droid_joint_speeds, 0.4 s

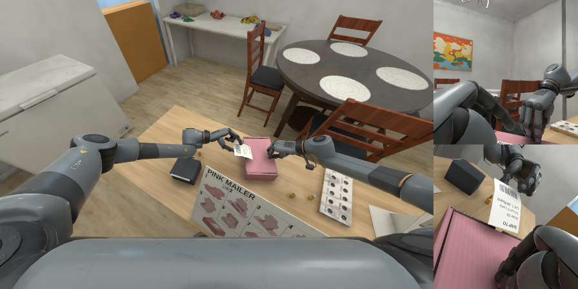R joints 23 74 -62 84 -32 34 79, 498 -280 88, 9 16 -98, 46 87 19, 0, tips 15 48 121, 24 53 125, 6 52 124, -13 52 121. L joints 57 35 -98 73 28 40 73, 519 -93 160, -32 -76 -57, -57 64 -52, 18, tips 17 -20 123, 25 -65 125, 6 -44 75, -13 -40 66. Torso joints 797. Base. Head 0 54. Camera 121 1 722, 58 0 -81, 0 -100 0

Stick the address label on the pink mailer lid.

[0.00, 0.00, 0.00, 0.00, 0.00, 0.00, 0.00, 1.00, 0.000, 0.000, 0.000, 0.000, 0.000, 0.000, 0.000, 0.000, 0.000, 0.000, 0.000, 0.000, 0.01, 0.03, 0.01, 0.03, -0.01, -0.01, 0.01, 0.84, 0.000, -0.005, 0.003, 0.000, 0.000, 0.000, 0.000, 0.000, 0.000, 0.000, 0.000, 0.000, 0.000, 0.000, 0.000, 0.000, 0.00, 0.00]
